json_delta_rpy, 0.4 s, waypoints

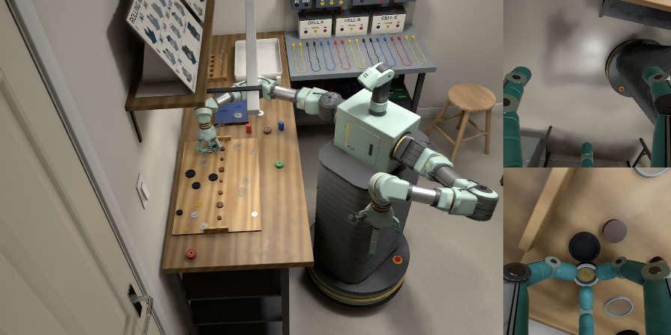R 431 -609 18, 0 0 -100, 59 81 0, 25, tips 0 -22 132, 18 9 132, -18 9 132. L 404 305 212, 0 0 -100, 0 -100 0, 142, tips 0 82 147, 71 -41 147, -71 -41 147. Base. Camera 1246 760 1451, -43 -56 -71, -75 66 -6

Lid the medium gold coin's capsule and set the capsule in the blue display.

{"right": {"position": {"x": -0.2, "y": -1.3, "z": 12.9}, "rotation": {"roll": 0.1, "pitch": 0.4, "yaw": 0.1}, "grip": 0.07, "thumb": {"thumb_x": 0.0, "thumb_y": 7.2, "thumb_z": -3.3}, "index": {"index_x": -10.0, "index_y": -5.2, "index_z": -5.0}, "middle": {"middle_x": 9.2, "middle_y": -5.0, "middle_z": -4.3}}, "left": {"position": {"x": 0.2, "y": -1.0, "z": 0.4}, "rotation": {"roll": 0.1, "pitch": 0.0, "yaw": 0.0}}, "base": {"forward": -0.1, "left": -0.1, "turn_left": 0.0}}
